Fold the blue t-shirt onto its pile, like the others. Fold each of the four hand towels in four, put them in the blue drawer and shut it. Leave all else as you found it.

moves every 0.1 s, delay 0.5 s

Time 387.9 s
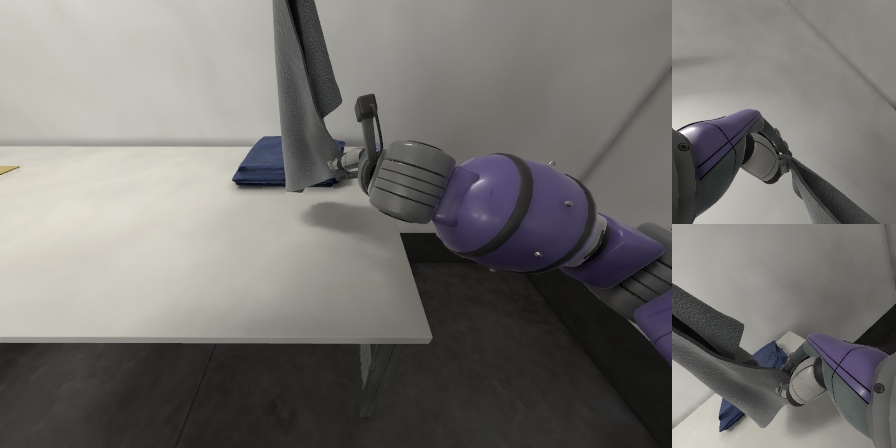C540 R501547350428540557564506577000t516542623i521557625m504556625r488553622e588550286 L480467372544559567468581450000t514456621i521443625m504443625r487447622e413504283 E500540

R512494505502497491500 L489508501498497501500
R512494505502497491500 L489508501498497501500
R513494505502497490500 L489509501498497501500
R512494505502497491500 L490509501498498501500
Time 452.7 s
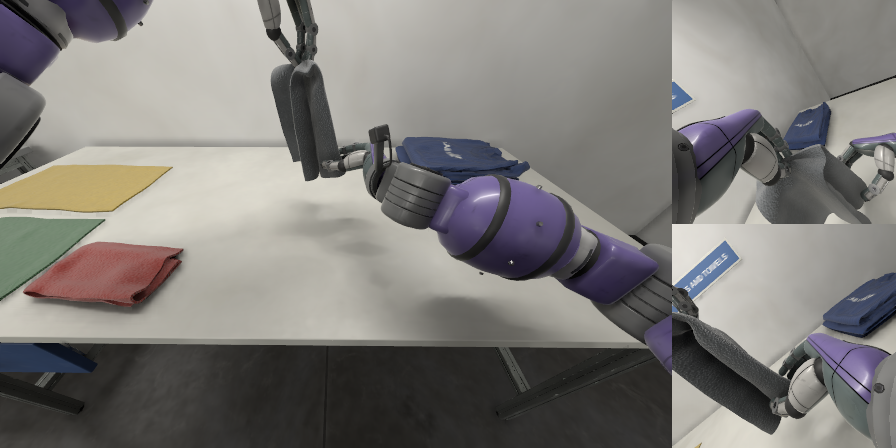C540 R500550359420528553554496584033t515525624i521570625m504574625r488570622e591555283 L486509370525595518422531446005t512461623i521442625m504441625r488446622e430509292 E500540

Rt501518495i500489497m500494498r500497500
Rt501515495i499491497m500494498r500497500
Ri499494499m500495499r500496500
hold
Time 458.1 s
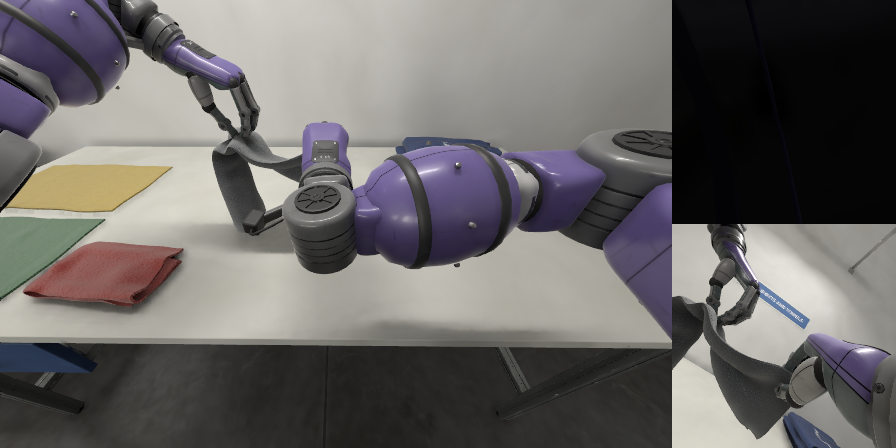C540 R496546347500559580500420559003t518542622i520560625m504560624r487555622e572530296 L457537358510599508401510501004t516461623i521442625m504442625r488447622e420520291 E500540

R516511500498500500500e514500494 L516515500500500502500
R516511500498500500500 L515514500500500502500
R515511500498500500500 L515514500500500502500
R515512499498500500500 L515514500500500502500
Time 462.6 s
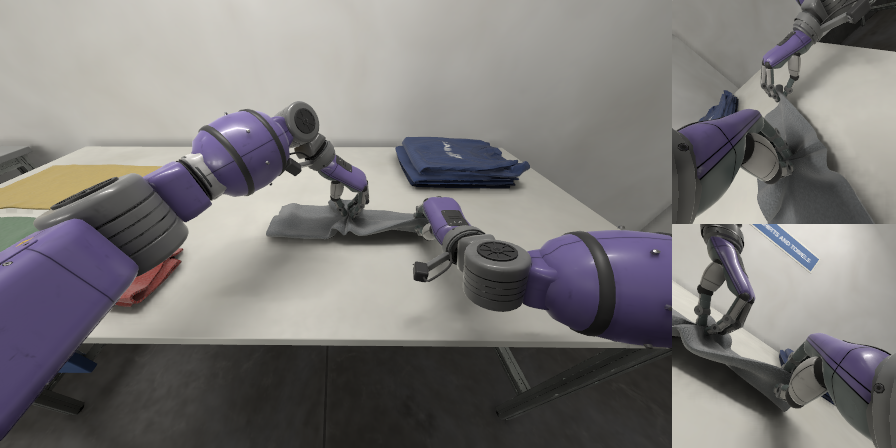C540 R549583345500580560500440580003t518541622i520559626m504559624r487555622e614538263 L509583357500600508400499501004t516461623i521442625m504442625r488447622e443542298 E500540

L501503500
hold
hold
Lm500505498
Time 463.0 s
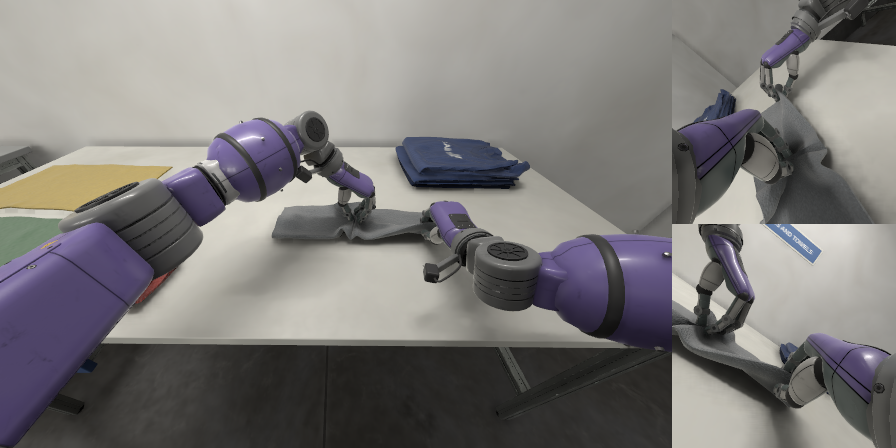C540 R553586345500582557500443582003t518541622i520559626m504558624r487555622e616538261 L513586357500600507400500501004t515461623i521442625m504442625r488447622e447544298 E500540

L500501500499500499500t501489496i499507498m500503499r500498500e498498499
Lt500502500i500499500m500497500r500492500
L500500500500500499500t500506501i500497500m500498500
L500500500500500498500t500512501i500491500m500492500r500489500
L499499500t500507501i500497500m500498500r500497500
L499499500500500499500t500511500i500493500m500494500r500493500
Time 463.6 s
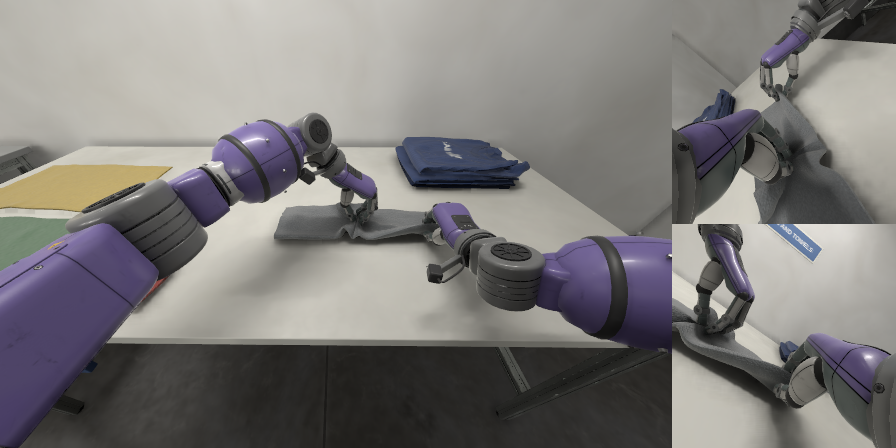C540 R554586345500582558500442582003t518541622i520559626m504558624r487555622e616538261 L514586357500600507400500501004t515461623i521442625m504442625r488447622e447543299 E500540

L499498500500500499500i500499500m500498500r500498500
L496495499500500497500t500510500i500493500m500493500r500492500
L492492497500501496500t500501500i500498500m500497500r500497500
L490490496500501495500t500504500i500493500m500493500r500493500
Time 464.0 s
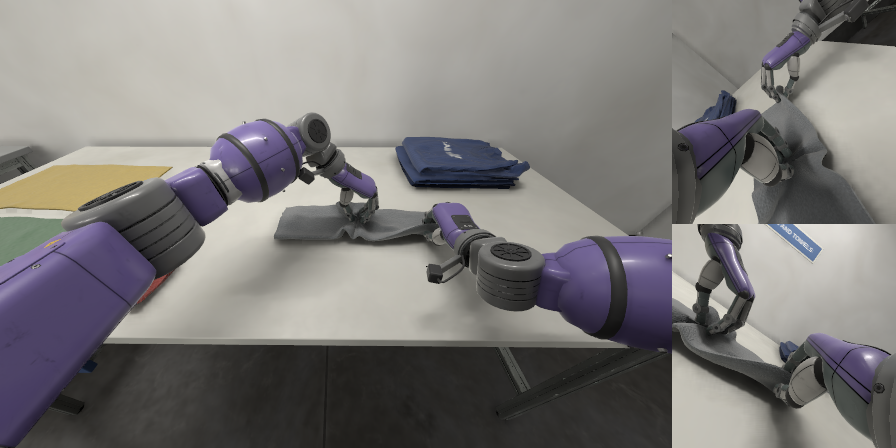C540 R554586345500582558500442582003t518541622i520559626m504558624r487555622e616538261 L514586357502600507400502500017t515469624i521436625m504437625r488437622e446543298 E500540

L490490496499500495500t501500500i500497500m500497500r500497500
L491491497499500495500t500506500i500492500m500492500r500492500
L491491497499500495500t500501500i500498500m500498500r500498500
L490491497499500496500t500506500i500494500m500493500r500493500
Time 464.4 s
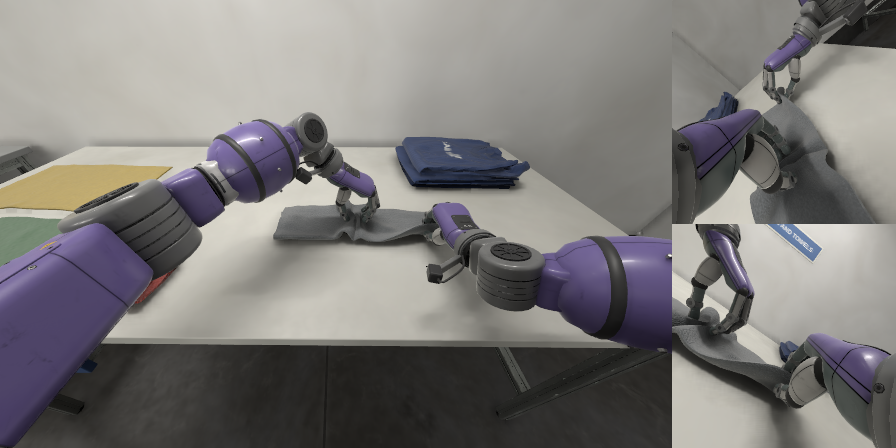C540 R554586345500582558500442582003t518541622i520559626m504558624r487555622e616538261 L512584357505600507400505500032t515479624i521431625m504432625r488431622e443544298 E500540

L490492497499501496500t500502500i500499500m500498500r500498500
L490497496499501495500t500507500i500493500m500493500r500493500
L490503496499500495500t500502500i500498500m500499500r500499500
L490506496499500495500t500507500i500493500m500494500r500494500
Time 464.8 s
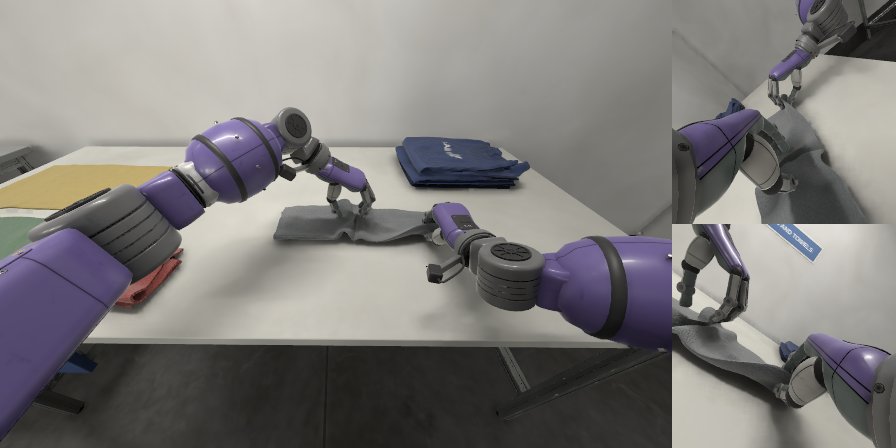C540 R554586345500582558500442582003t518541622i520559626m504558624r487555622e616538261 L509580355512599506401512501041t515481624i521425626m504425625r488425622e436545297 E500540

L490506496499500495500t500502500i500499500m500499500r500499500
L490506496499500495500t500507500i500493500m500493500r500493500
L490506497499500496500t500506500i500494500m500494500r500493500
L494506498t500506500m500494500
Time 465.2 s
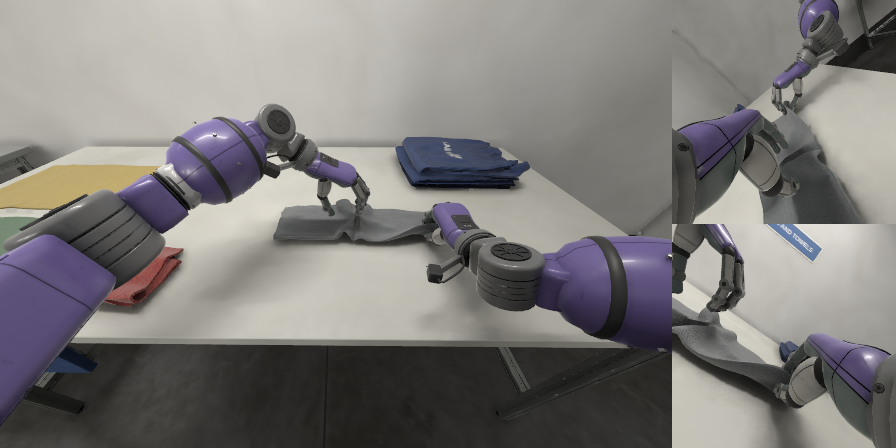C540 R554586345500582558500442582003t518541622i520559626m504558624r487555622e616538261 L505578354519598505402519501051t515486624i521420626m504420625r488419622e431547295 E500540

L498507499
L500508500
L500508500e499500500
L500507500
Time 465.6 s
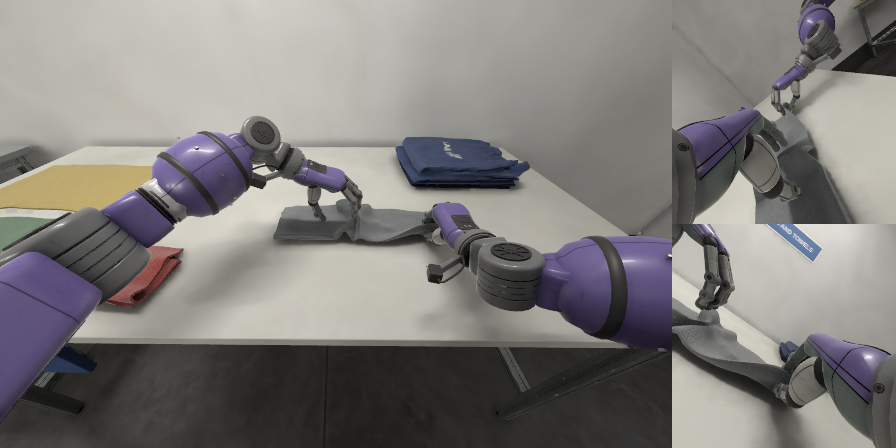C540 R554586345500582558500442582003t518541622i520559626m504558624r487555622e616538261 L501581352526597503403526501061t515491624i521415626m504415625r488415622e426552292 E500540

L500506500
L500504500
hold
L500501500
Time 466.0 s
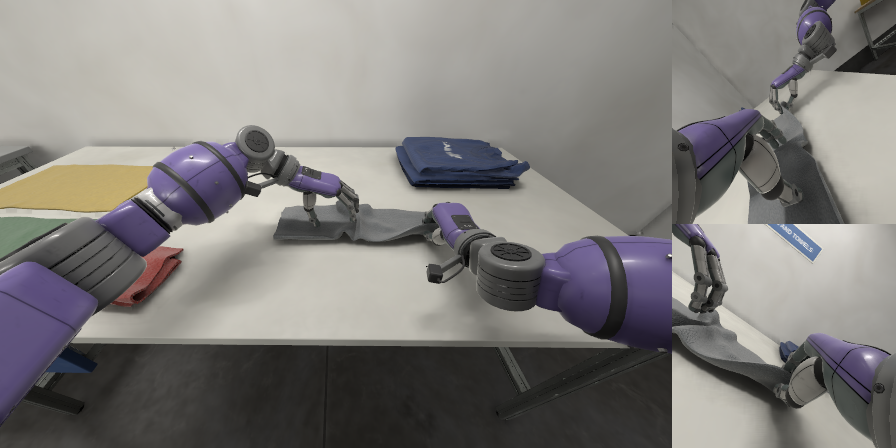C540 R554586345500582558500442582003t518541622i520559626m504558624r487555622e616538261 L500583352527596503404527501070t515495624i521411626m504411625r488410622e426553292 E500540

hold
R501500500 Lt501501500
R504500500
R506500499
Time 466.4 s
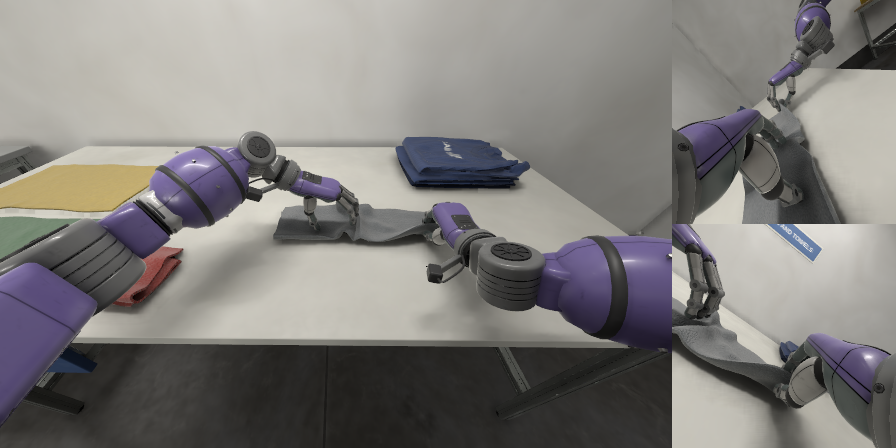C540 R554586345500582558500442582003t518541622i520559626m504558624r487555622e616538261 L500585352527596503404527501069t515495624i521411626m504411625r488410622e426553292 E500540

R508500499
R508500499e504495494
R509500499
R508500499
R508501499
R508500499
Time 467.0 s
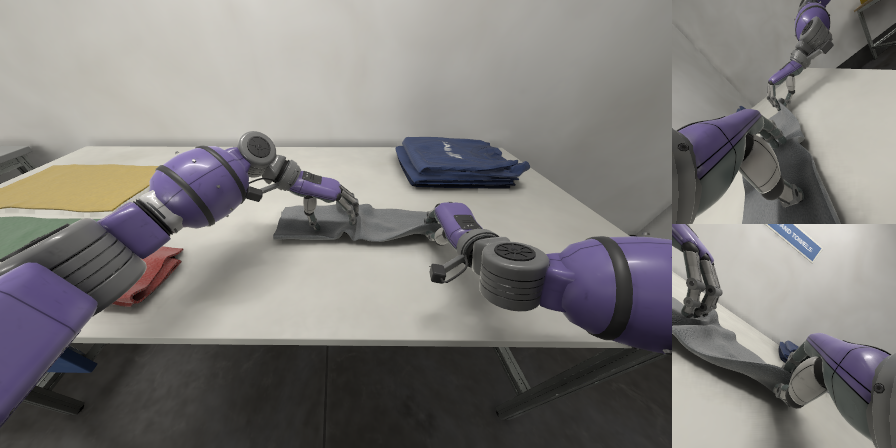C540 R555586345500582558500442582003t518541622i520559626m504558624r487555622e617538259 L500585352527596503404527501070t515496624i521411626m504411625r488410622e426553292 E500540

R508500499
R508500499
hold
hold
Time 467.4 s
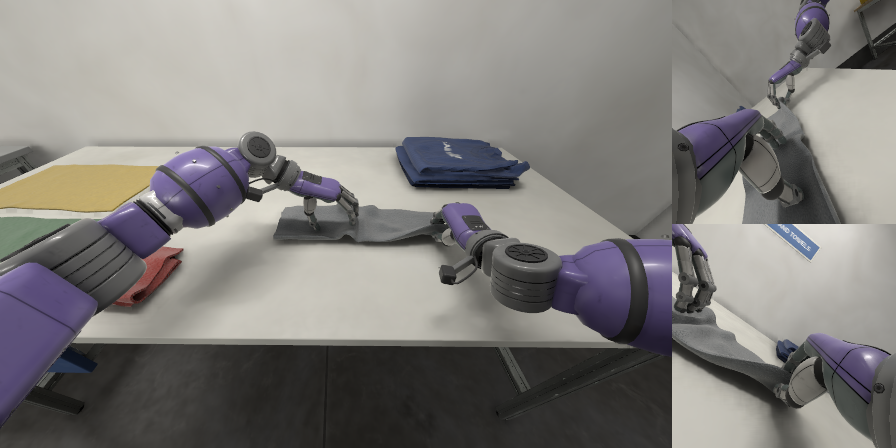C540 R559586345500582558500442582003t518541622i520559626m504558624r487555622e619537256 L500585352527596503404527501070t515496624i521411626m504411625r488410622e426553292 E500540

R500500500
hold
Lt501501500
R502501499499500500500
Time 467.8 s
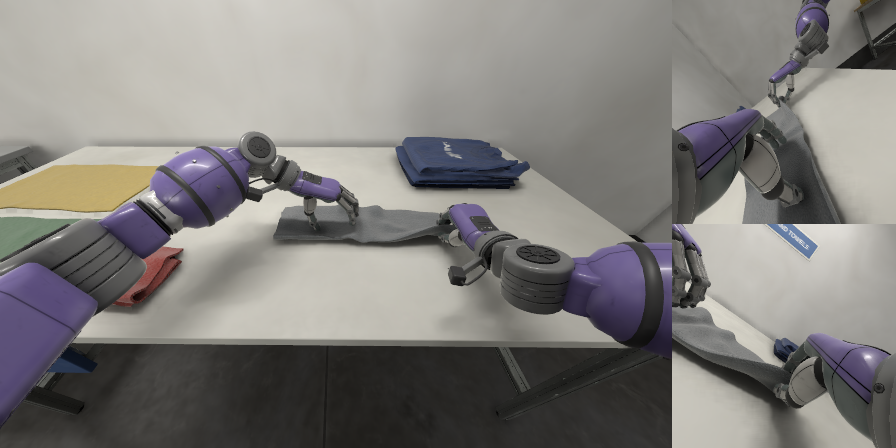C540 R562586344500582558500442582003t518541622i520559626m504558624r487555622e620537254 L500585352527596503404527501070t515495624i521411626m504411625r488410622e426553292 E500540

R504501498498500500500
R506500498498500500500
R506500498498500500500
R505500498
R505500498498500500500
R505500498
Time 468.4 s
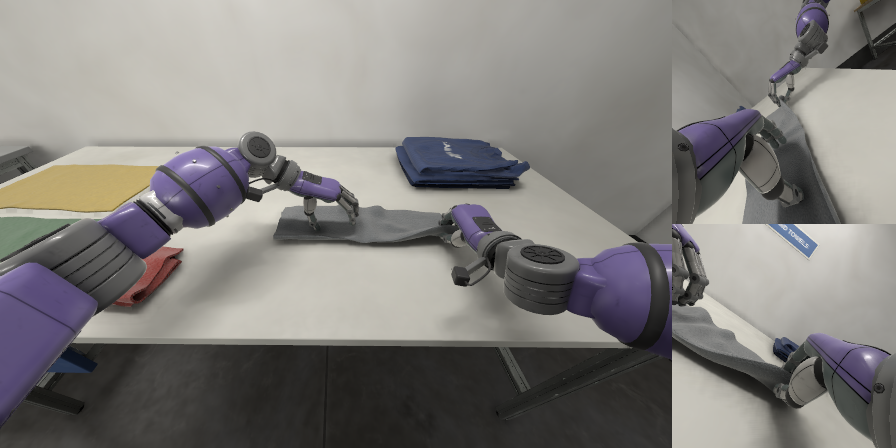C540 R563586344500583556500444583003t518541622i520559626m504558624r487555622e620537252 L500585352527596503404527501070t515495624i521411626m504411625r488410622e426553292 E500540

R505500498498500500500
R503501499 Lt501502500
hold
Lt501502500
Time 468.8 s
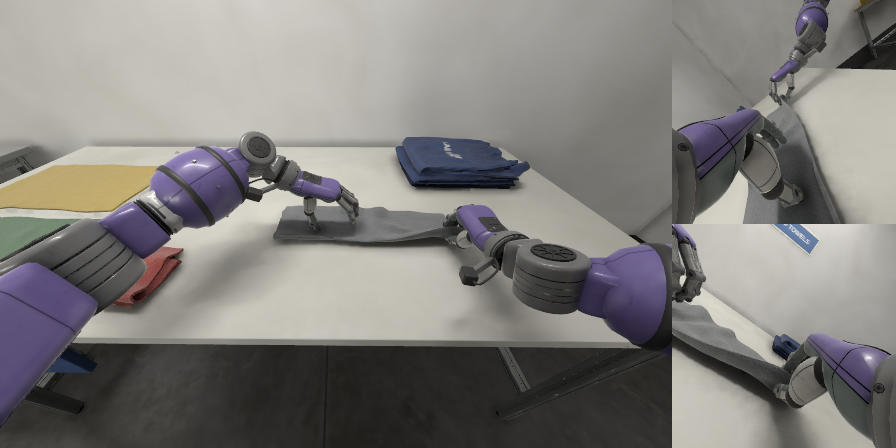C540 R565586343500584554500446584003t518541622i520558625m504558624r487555622e621536250 L500585352527596503404527501070t515495624i521411626m504411625r488410622e426553292 E500540

hold
Rt499513495i500488496m500497499
R501500499t499510497i500490497m500498499
Rt499508497i500491497 Lt501503500
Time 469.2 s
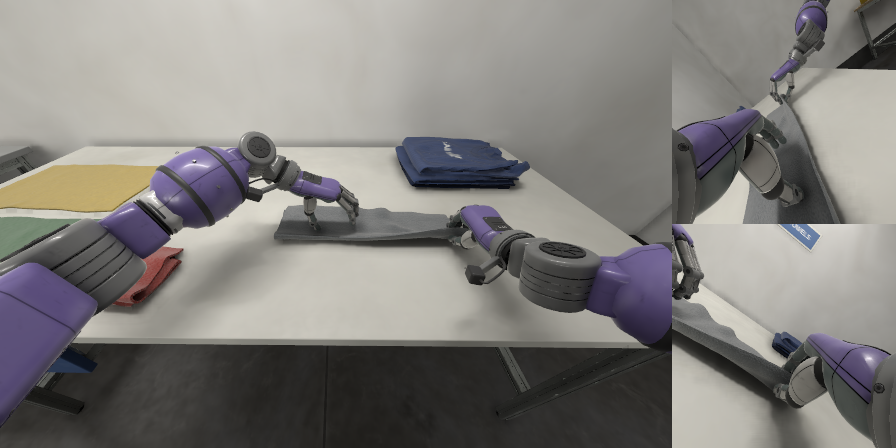C540 R567587342500585553501447585003t518541623i520558625m504558624r487555622e622536249 L500585352527596503404527501069t515495624i521411626m504411625r488410622e426553292 E500540

R501500499499500500500t498505499i500494498m500499500r500501500
R501499499t498498500i500499499m500501500r500504500
R501499498499500500500t497490501i500505499m500506500r500510499
R501500498499500500500t497493501i500502499m500502500r500506499
R501500499499500500500t497488501i500508500m500506501r500509500
R501499499499500500500t499495501i500504501m500502501r500503500
R501499499499500500500t500492500i500508500m500508500r500508500
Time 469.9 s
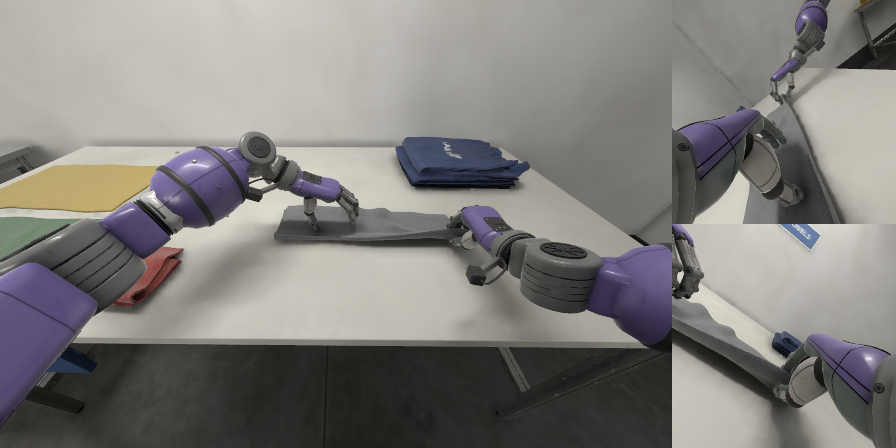C540 R567587342500585552500448585004t518540623i521559626m504559625r487555622e622536248 L500585352527596503404527501069t515495624i521411626m504411625r488410622e426553292 E500540

R501499499499500500500t500499500i500501500m500502500r500502500
R502499497498500500500t500494500i500506500m500506500r500506500
R503498494498500500500t500499500i500501500m500501500r500501500 Lt500503500
R503497493498500500500t500495500i500505500m500505500r500504500
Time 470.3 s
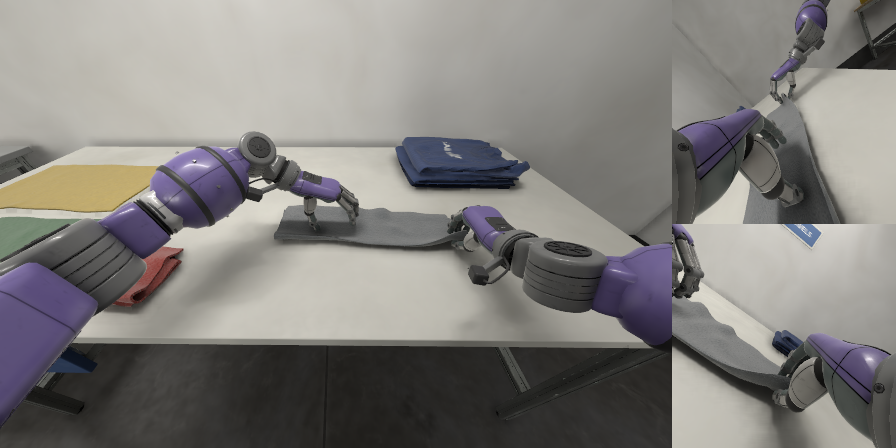C540 R567586341500586551500449586016t515531624i521562625m504563625r487563621e622535248 L500585352527596503404527501070t515496624i521411626m504411625r488410622e426553292 E500540

R503497493498500500500t500499500i500501500m500501500r500501500
R504498494497500500500t500497500i500503500m500503500r500503500
R504497494497500500500 L500500500t500499500i500502500m500502500r500502500
R504497494498500500500t500497500i500503500m500503500r500503500 L500496500500500501500t500498500i500501500m500501500r500506500
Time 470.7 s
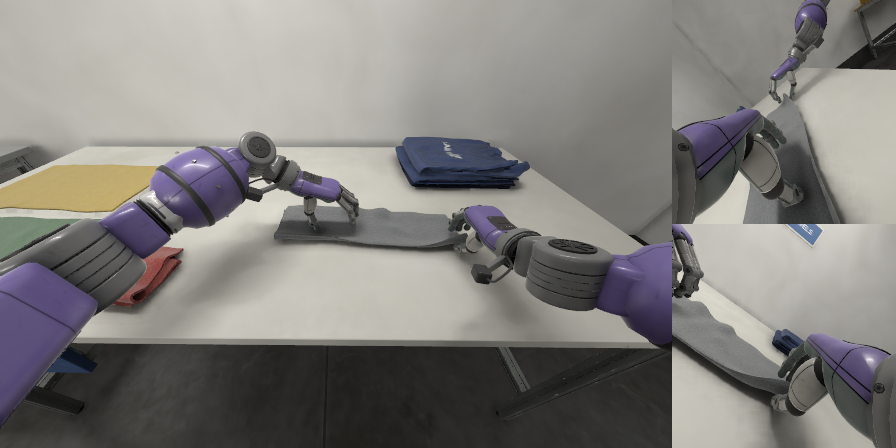C540 R568586340500587549501451587030t515524625i521569625m504569625r487570622e623535246 L500585352527596503404527501070t515496624i521411626m504411625r488410622e426553292 E500540

R505496494497499500500 L499492500501500503500t500492500i500504500m500503500
R507492496495497499500 L499489500501500504500t500497500m500504500r500502500
R508486499494496499500t501498500i500501500m500501500r500501500 L499488501501500505500t500496500i500504500m500505500r500503500
R509483500493495500500 L500488501500500505500t500501500i499500500m500501500r500504500
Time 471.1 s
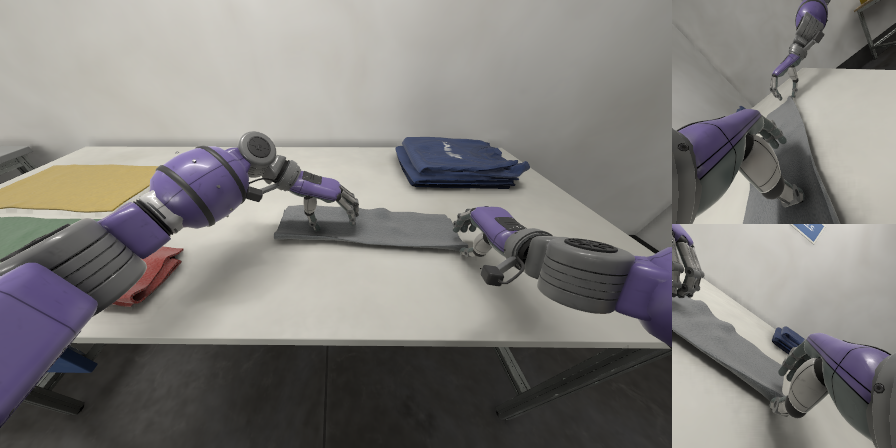C540 R570585337500589546501454589035t514522624i521572625m504572625r487573622e624534243 L500585352527596503404527501070t515496625i521411626m504411625r488410622e426553292 E500540

R509483501493494500500i500501500m500501500r500501500 L500489500500500505500t500495500i500503500m500501500
R509482501493494499500 L499489500501500505500t500499500i500502500m500502500r500501500
R509482501493494499500t500499500i500501500m500501500r500501500 L498488500501500504500t500496500i500504500m500505500r500502500
R509483500493494500500 L496489499500500503500t500497500i500504500m500505500
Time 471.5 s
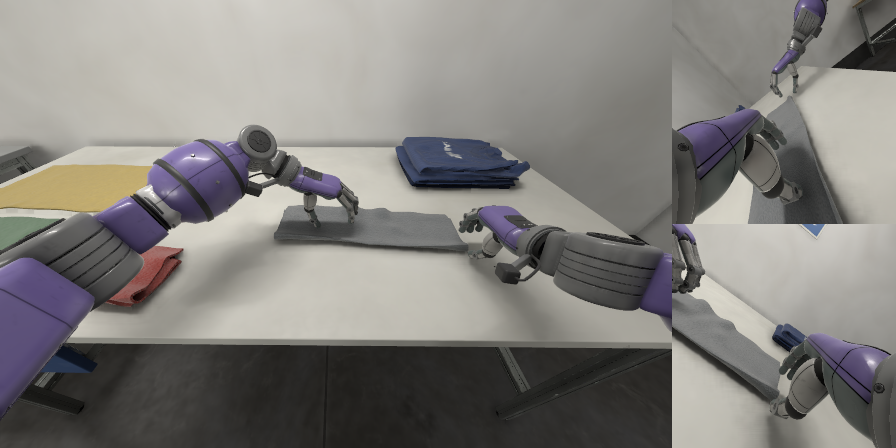C540 R572582335500591541498459591040t514519624i521575625m504575625r487575622e625533239 L499582352522597504402522501062t515491625i521415626m504414625r488415622e426549293 E500540

R509483500493494500500 L493488498500500502500t500495500i500502500m500501500
R509486501494493499500 L491488497500500502500t500499500i500502500m500502500
R509488503496492499500 L490488498500499502500t500499500i500502500m500501500r500501499
R509489504496491499500 L491488498500500502500t500494499i500505499m500503499
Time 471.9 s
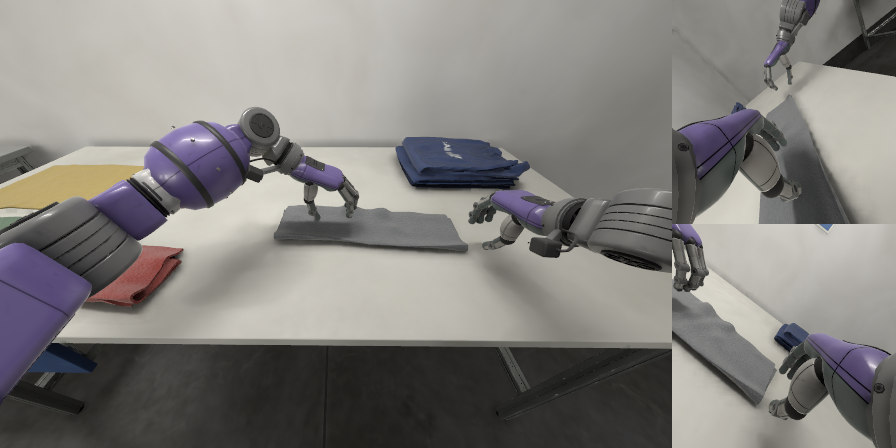C540 R576575334497595531490469594042t515518624i521575625m504576625r487576622e625531236 L499577352515599505401515501057t515489625i521417626m504417625r488419622e427545294 E500540

R509490504496491499500 L492488498500500502500t500499500i500501500m500501500r500501500
R509490504497491499500 L491489498500500502500t500494499i500503500m500502500
R509490503497491499500 L491489498500500502500t500501500i500499500r500501500
R508489503497492498500 L491488497500500502500m500501500
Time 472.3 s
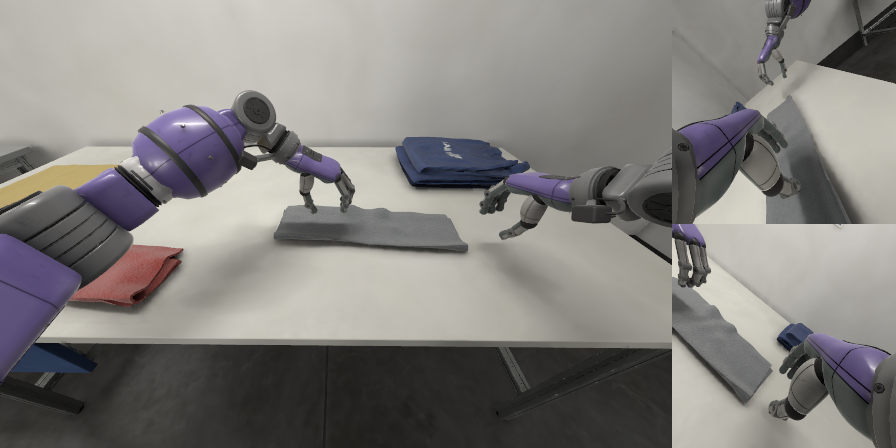C540 R579569334496597523482477595044t515517624i521576625m504576626r487576622e625529236 L496573351512599505401512501050t515485625i521420626m504420625r488420622e425543294 E500540

R508490504497492499500e497493507 L492489497i500499500
R505494503498495499500e497494505 L494493499
Re499497502 L498498500t500501500
R501500500500500500500
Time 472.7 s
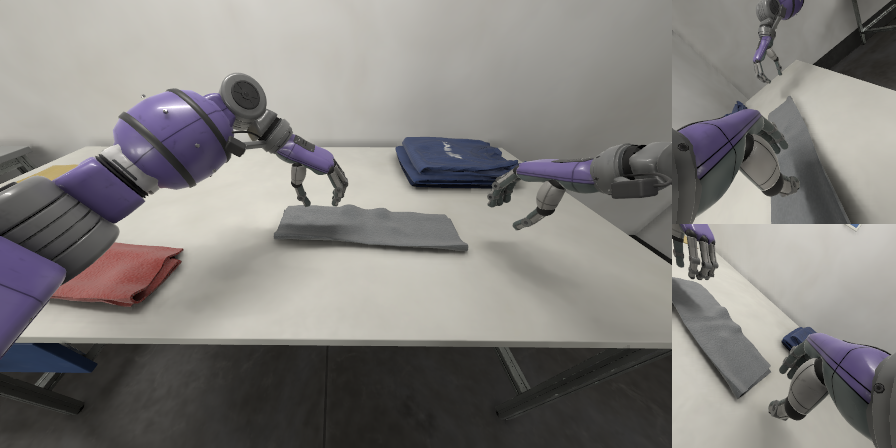C540 R583564336494598517467482593044t515517624i521576625m504576626r487576622e625528238 L491567350509599505400509501043t515482624i521424625m504423625r488421622e423539293 E500540

L501499500500500501500
Le500495500
hold
hold
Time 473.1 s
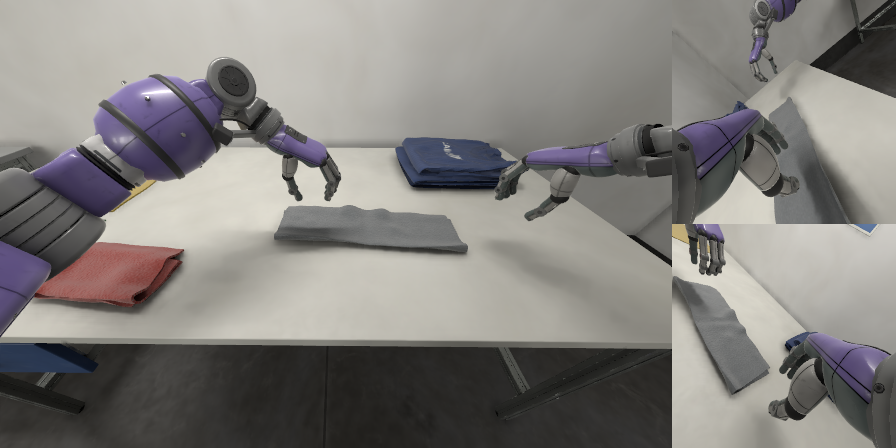C540 R586561337494599513459486590044t515517624i521576625m504576626r487576622e624526240 L488564350507600505400507501045t515483624i521423625m504423625r488422621e421538293 E500540

L508506502500501500500
L518510504500501501500
R500501500 L523512505500502501500
L522512505501502501500
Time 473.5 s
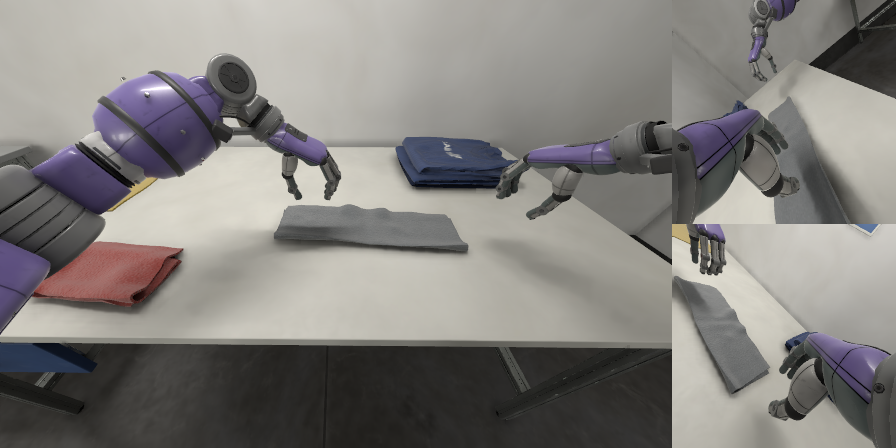C540 R586561337494599513459486590044t515517624i521576625m504576626r487576622e624526240 L489564350506600505400506501045t515483624i521423625m504423625r488422621e421537293 E500540

L521513505501502501500
L522512505501502502500
L523511505
L522511506501502501500
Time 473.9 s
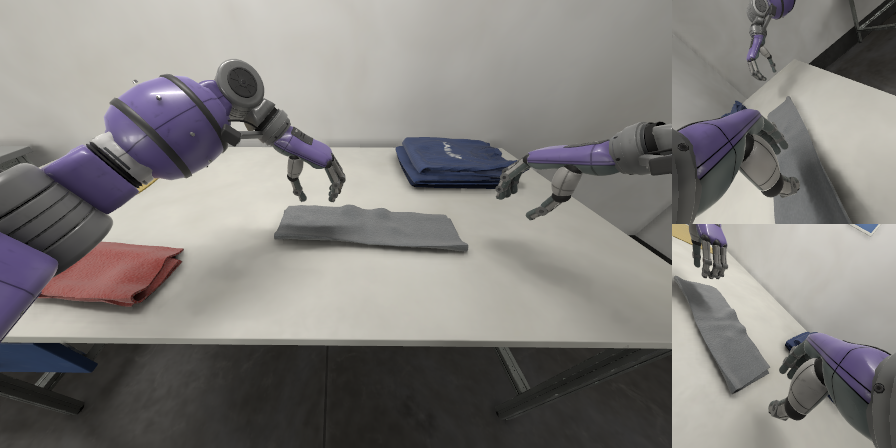C540 R586561337494599513459486590044t515517624i521576625m504576626r487576622e624526240 L493566351506600505400506502045t515483624i521423625m504423625r488422621e426538295 E500540

L521512505501502501500
L522513505500502501500
L522512505500502501500
L520512505501502502500
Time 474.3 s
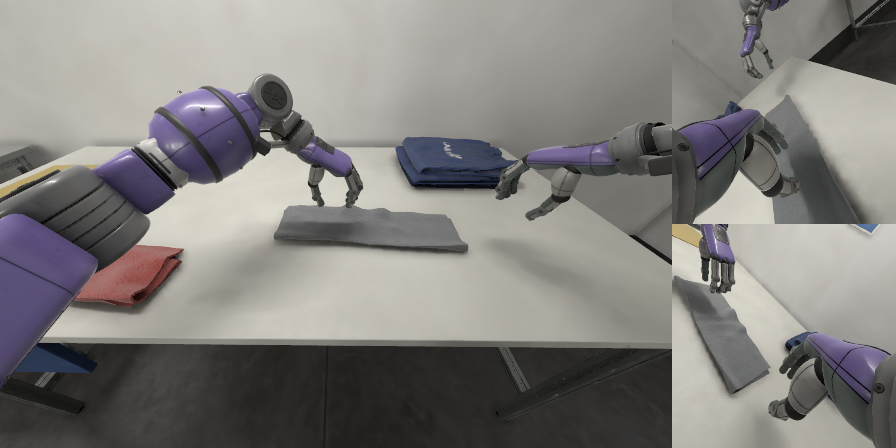C540 R586561337494599513459486590044t515517624i521576625m504576626r487576622e624526240 L503572353504600506400503505045t515483624i521423625m504423625r488422621e436539297 E500540

L514512503
L508511502
L504511502
L505511501
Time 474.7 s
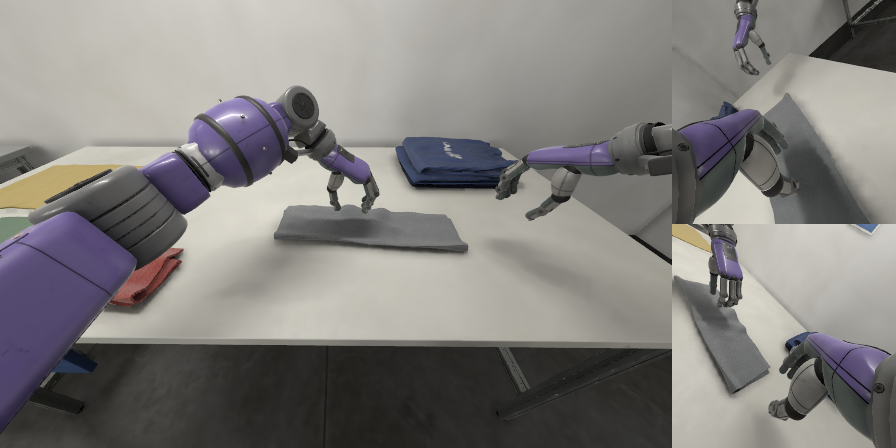C540 R586561337494599513459486590044t515517624i521576625m504576626r487576622e624526240 L512577355503600506400502508045t515483624i521423625m504423625r488422621e446540299 E500540

L505511500
L504510501
L504511501e504502500
L504510501e503501499
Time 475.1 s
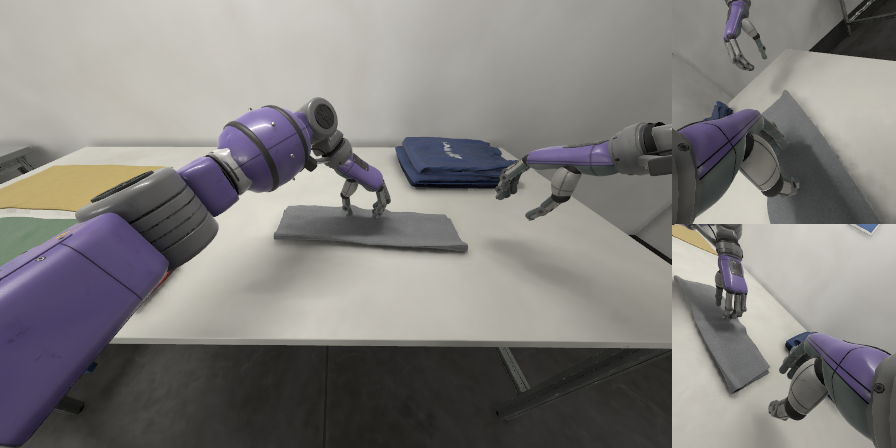C540 R586561337494599513459486590044t515517624i521576625m504576626r487576622e624526240 L517582356501600507400500509045t515483624i521423625m504423625r488422621e452541299 E500540

L503507500
hold
L500502500
Lm500499500
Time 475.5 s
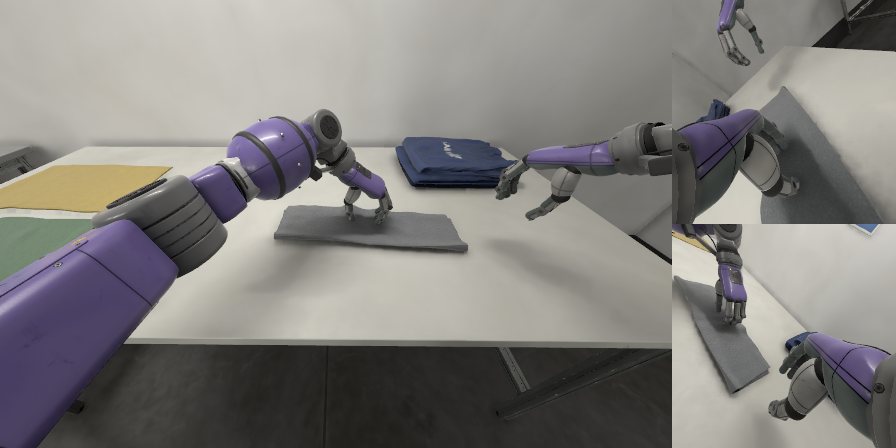C540 R586561337494599513459486590044t515517624i521576625m504576626r487576622e624526240 L519586357501600507400500509045t515483624i521423625m504423625r488422621e454543299 E500540

Lt500498500i500501500m500501500r500502500
Lt500495500i500503500r500506500
Lt501489499i500506499m500502500
Lt501485498i500508499m500504500r500505500
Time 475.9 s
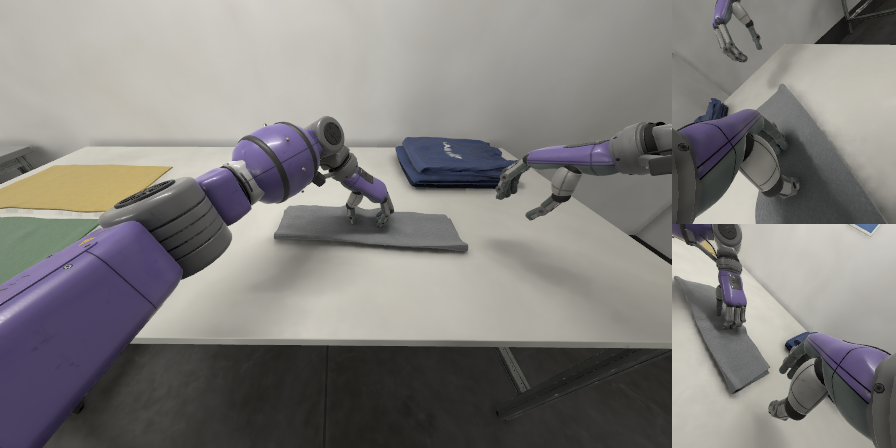C540 R586561337494599513459486590044t515517624i521576625m504576626r487576622e624526240 L520588357501600507400501509045t515484624i521424625m504423625r488422621e455543299 E500540

Lt501484497i500509498m500505499r500503500
Li500508499m500505499r500504500
Lt500494499m500505500r500505500
Lt500499500
Lt500499500i500503500m500503500r500504500
Lm500503500r500503500
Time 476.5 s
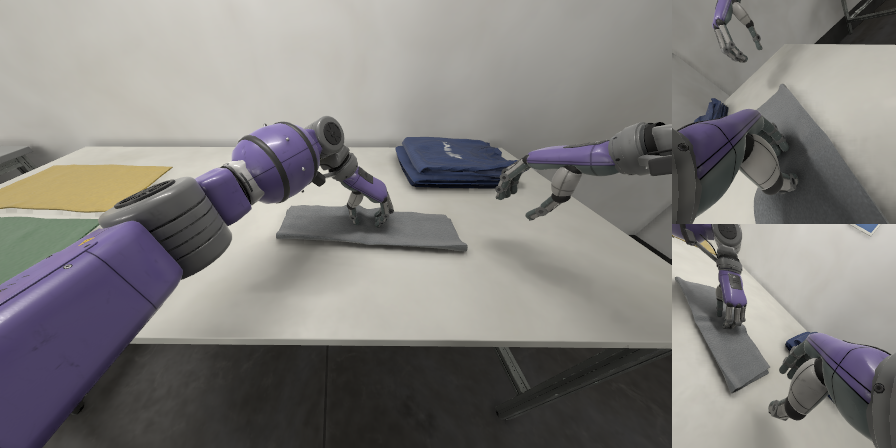C540 R586561337494599513459486590044t515517624i521576625m504576626r487576622e624526240 L520588357501600507400501509034t516476624i521428625m504426625r488428621e455543299 E500540

Lt500498500i500503500r500503500
Lt500495499i500505499m500504499
Lt500492498i500506499m500504499r500502500
Lt501490497i500507498m500505499r500502500
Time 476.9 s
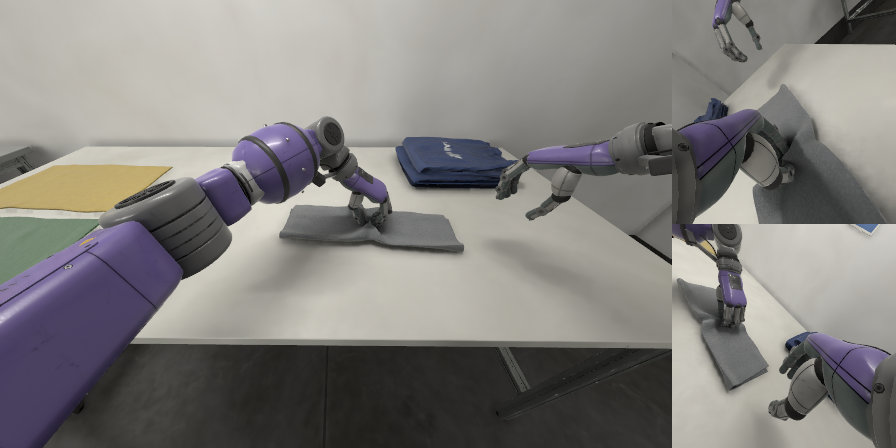C540 R586561337494599513459486590044t515517624i521576625m504576626r487576622e624526240 L520588357501600507400501509018t516466622i521435624m504431625r488433621e455543299 E500540

Lt501491498i500506499r500502500
Lt501492498i500506499m500504500r500502500
L500501500m500504500r500502500
Lt500492497i499507498m500504499r500503500
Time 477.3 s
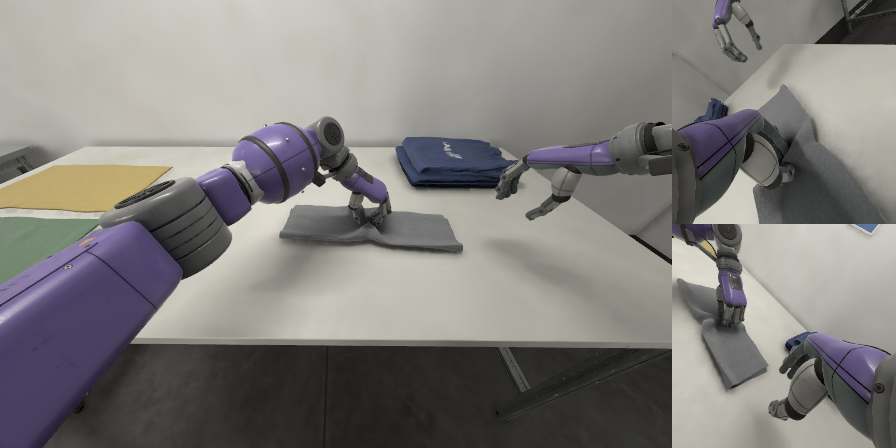C540 R586561337494599513459486590044t515517624i521576625m504576626r487576622e624526240 L520588357501600507400501509013t516464622i521438624m504434624r488437621e455543299 E500540

Lt500491497i499508498m500504499r500503500
Lm500504499r500503500
Lt501490497
L500502501t501489496i500508497m500504499r500502500
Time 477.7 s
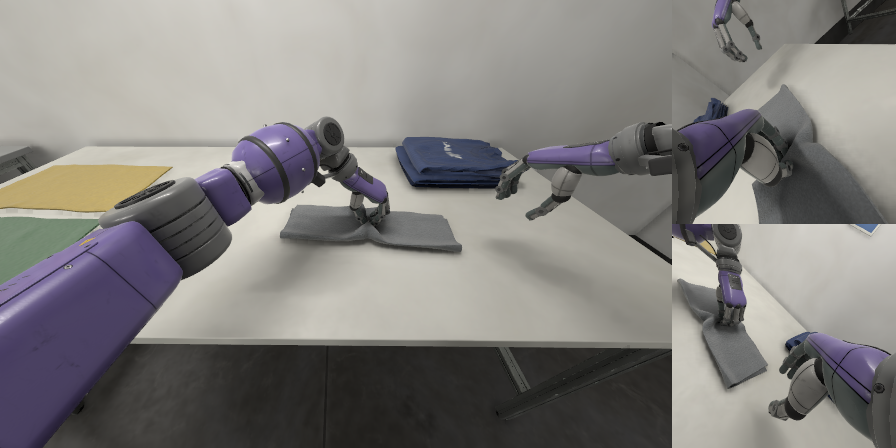C540 R586561337494599513459486590044t515517624i521576625m504576626r487576622e624526240 L520588357501600507400501509004t516459621i521441624m504439624r488440621e455543299 E500540

Li500509497m500505499
hold
Lr500501500
Lt501488496
Li500509497
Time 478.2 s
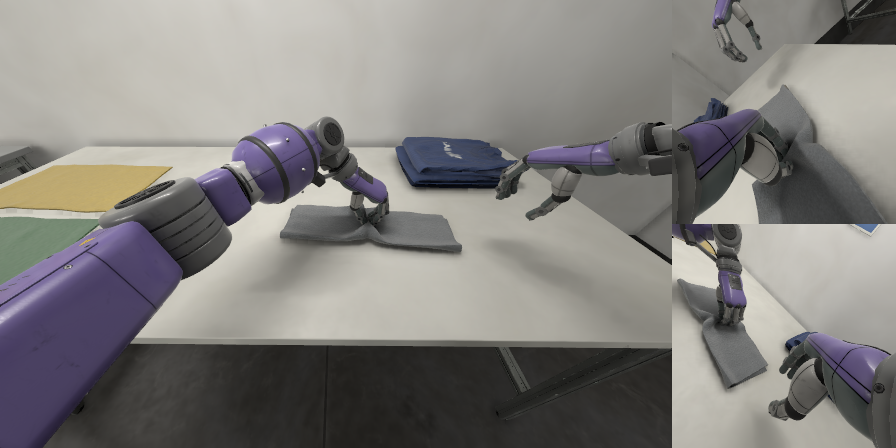C540 R586561337494599513459486590044t515517624i521576625m504576626r487576622e624526240 L520588357501600507400501509003t516459622i520442624m504440624r488443621e455543299 E500540

Lm501505498r500501500
Li500510497
Lt500487495m500506498r500501500
Lm500506498
Lt500487495i499510496r500501500
hold
Lt500488496i499510497
L500501500t500491497i499508498m500505499
L500500500499500500500t500492498i499507498m500504499
L500499500499501500500t499496498i500504498m500502498r500498500
L501498500499501500500t499502500i500500499m500500499r500495500
L501498500t499511501i500493500m500494500r500489500
